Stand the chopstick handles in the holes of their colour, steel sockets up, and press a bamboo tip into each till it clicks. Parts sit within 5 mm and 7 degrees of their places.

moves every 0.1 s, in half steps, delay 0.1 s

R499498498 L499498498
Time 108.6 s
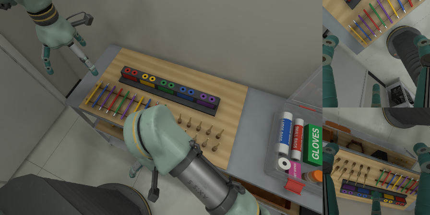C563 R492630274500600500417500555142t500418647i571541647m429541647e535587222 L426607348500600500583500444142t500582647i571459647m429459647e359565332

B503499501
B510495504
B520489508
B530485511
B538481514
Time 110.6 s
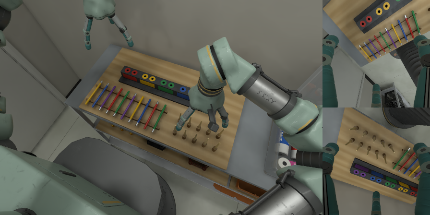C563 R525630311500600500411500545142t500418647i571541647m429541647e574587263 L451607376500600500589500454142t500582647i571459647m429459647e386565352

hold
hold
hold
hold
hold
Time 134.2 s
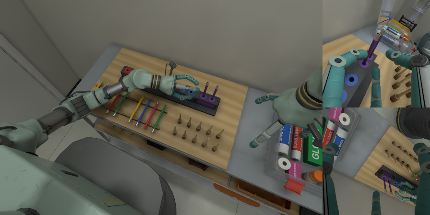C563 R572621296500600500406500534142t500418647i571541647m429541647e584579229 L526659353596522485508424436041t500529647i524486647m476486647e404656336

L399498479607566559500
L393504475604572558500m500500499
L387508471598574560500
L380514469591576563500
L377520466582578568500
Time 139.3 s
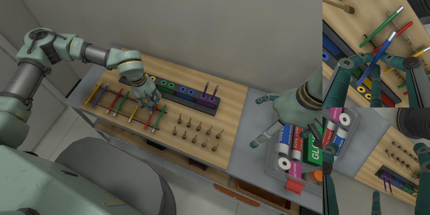C563 R572621296500600500406500534142t500418647i571541647m429541647e584579229 L483665344525597497447511416016t500517646i512493647m485491646e401602358

L589444546430416425500
L588454545417422428500
L586462543406426434500e489642457
L583472540397432437500e509646448
L579480537389438440500
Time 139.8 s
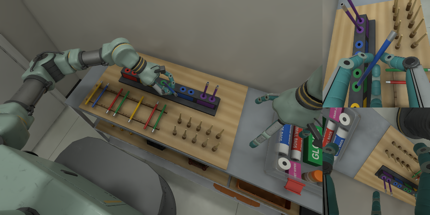C563 R572621296500600500406500534142t500418647i571541647m429541647e584580229 L503654352572567481499474403016t500517646i511493647m485491646e392623354

L576486534388444438500
L577494530400450430500
L576502528418452426500
L565516521446456439500
L552522515471464460500
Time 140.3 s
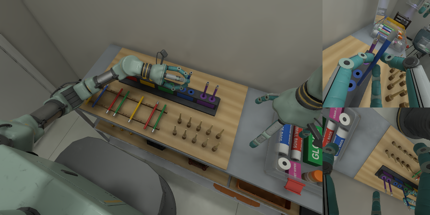C563 R572621296500600500406500534142t500418647i571541647m429541647e584580229 L520650358597514482501418443016t500517646i511493647m485491646e399652339

L532518507488476479500
hold
hold
L499498498
L499498496502498499500
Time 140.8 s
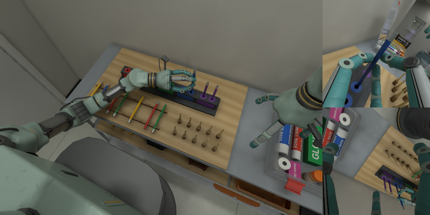C563 R572621296500600500406500534142t500418647i571541647m429541647e584579229 L525653360600500495497413451016t500517646i511493647m485491646e406663328

hold
hold
hold
L497498499501500502500
L498500501
L498502501
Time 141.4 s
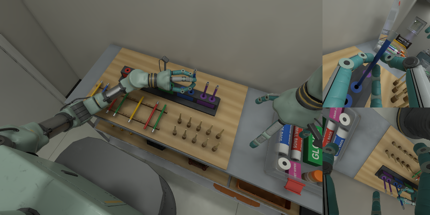C563 R572621296500600500406500534142t500418647i571541647m429541647e584580229 L526653360600500496498414450016t500517646i511493647m485491646e406664328

L498506501501500502500
L497512499
L497520499
L497530499
L497538499
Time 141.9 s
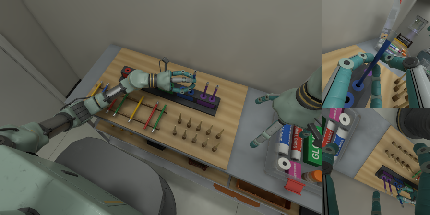C563 R572621296500600500406500534142t500418647i571541647m429541647e584580229 L526656360600501496499414449016t500517646i511493647m485491646e406664328

L497542497
L496542499
L496536499
L497528499
hold
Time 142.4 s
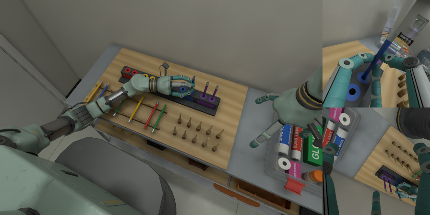C563 R572621296500600500406500534142t500418647i571541647m429541647e584580229 L526664360600501496499414450016t500517646i511493647m485491646e407667324

hold
L497500499
hold
hold
hold
L497494499t500501501i496503498m500501500
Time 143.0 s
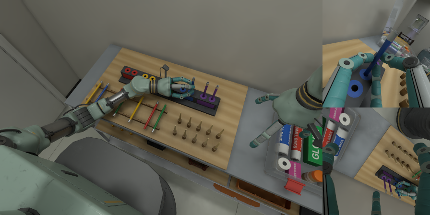C563 R572621296500600500406500534142t500418647i571541647m429541647e584580229 L526666360600501496499414449016t500517646i511493647m485491646e408667323

L497492499t500500501i498501499m500501500
L497488499t500501500i501500500m500499500
L493486498t500501499i502499500m499498500
L474476499t500503499i503498500m497497500
L448466502502504506500t500505500i503498500m496497500
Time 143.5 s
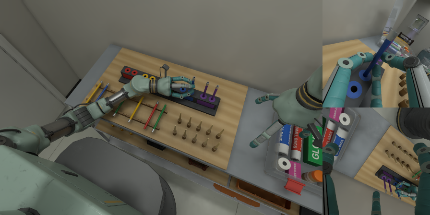C563 R572621296500600500406500534142t500418647i571541647m429541647e584580229 L525665360600501496499414450019t500518646i513492647m484491647e408667324

L410458505503514526500t500509501i511494500m492495500
L377456508503524550500m494497500e383398600
L355464510499526575500e374358616
L341478513490520591500
L335490515478504597500
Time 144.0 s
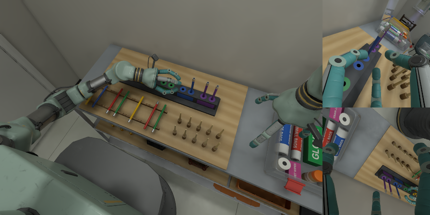C563 R572621296500600500406500534142t500418647i571541647m429541647e584579229 L506659361595527484515416448039t500527647i524486647m476486647e390655336

L333498514469484596500
L334504511465466591500
L336508511467450586500
L336512511470438581500
L338514510474430575500
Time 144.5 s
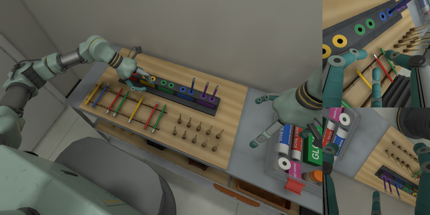C563 R572621296500600500406500534142t500418647i571541647m429541647e584580229 L474661364565575485569434471040t500528647i525486647m476486647e371628348

L340518511478422574500
L344522510481418571500
L346526509485414569500
L348532508488412566500
L357536509493420558500
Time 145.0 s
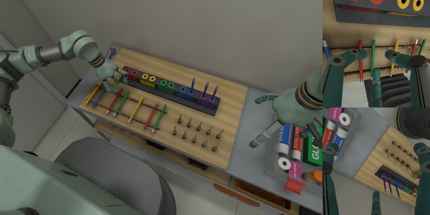C563 R572621296500600500406500534142t500418647i571541647m429541647e584580229 L442666366527596497594475524040t500528647i525486647m476486647e359615348

L369542507496434548500
L398542505499456532500
L429540502499474520500
L460528502
L481516500
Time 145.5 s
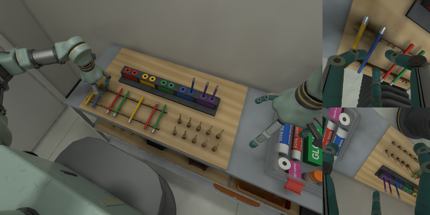C563 R572621296500600500406500534142t500418647i571541647m429541647e584580229 L420675368501600500582499557040t500528647i525486647m476486647e353612345

hold
hold
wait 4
L501496497
hold
hold
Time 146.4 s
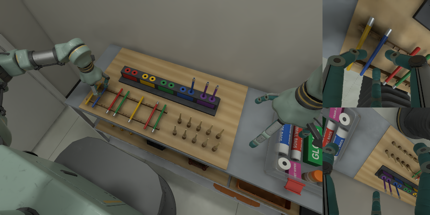C563 R572621296500600500406500534142t500418647i571541647m429541647e584580229 L418676368500600500581500558040t500528647i525486647m476486647e352612344

hold
L499512496t500495500i496503500m504502500
L500524494t500494500i495503500
L500536494m504502500
L501538496t500495498i494503497m506503498
L499534496t500499500i498501500m502501500
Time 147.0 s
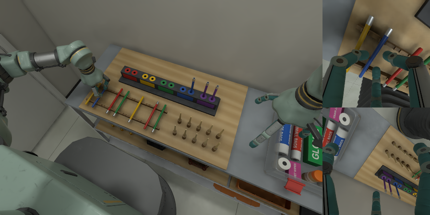C563 R572621296500600500406500534142t500418647i571541647m429541647e584580229 L419679368500600500581500558031t500522647i521488647m479488647e352614344

L499530496t500501500
Li501499501
Lt500501500
L499502498
hold
